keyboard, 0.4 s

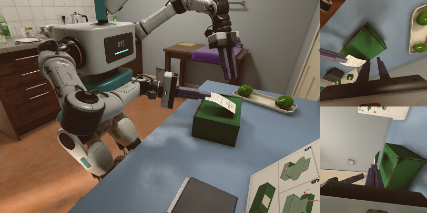R 176 290 618, 99 9 -11, -9 100 3, 0. L 281 242 702, 23 91 -36, 83 1 55, 26. Base. Camera 438, 0 48 88, 100 -1 0

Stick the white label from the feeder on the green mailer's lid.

R> d8 f13 w21 e1 x1
